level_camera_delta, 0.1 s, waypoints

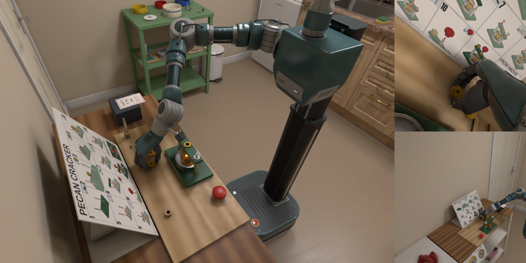R -163 722 566, 0 100 0, -84 0 -54, 26, tips 15 23 125, 24 62 126, 6 66 125, -10 40 66, -21 39 59. Base. Camera 746, 1 70 71, 100 -2 0

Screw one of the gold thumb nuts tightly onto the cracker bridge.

R500494501499500500483t501513497i499496498m500494499r500500495l501500496 B500500500
